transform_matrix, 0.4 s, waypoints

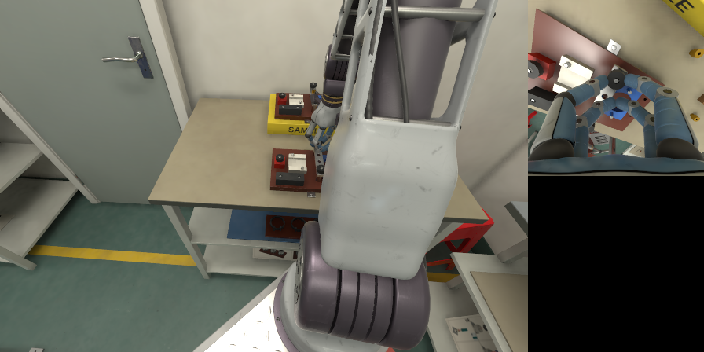R 609 -352 77, 1 -1 -100, -20 -98 0, 21, tips 18 -17 146, 18 19 146, -18 6 142, -18 -7 142. Base. Camera 287 140 543, 53 -42 -74, -63 -78 0
matrix: 0.979 -0.205 0.011 0.609 -0.205 -0.979 -0.005 -0.352 0.012 0.003 -1.000 0.077; gripper: 0.021; thumb: 0.018 -0.017 0.146; index: 0.018 0.019 0.146; middle: -0.018 0.006 0.142; ring: -0.018 -0.007 0.142
base: 0.000 0.000 0.000

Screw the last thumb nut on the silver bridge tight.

matrix: 0.343 -0.939 0.006 0.621 -0.939 -0.343 -0.008 -0.339 0.009 -0.003 -1.000 0.077; gripper: 0.006; thumb: 0.018 -0.006 0.142; index: 0.018 0.002 0.140; middle: -0.018 0.002 0.140; ring: -0.018 -0.003 0.140
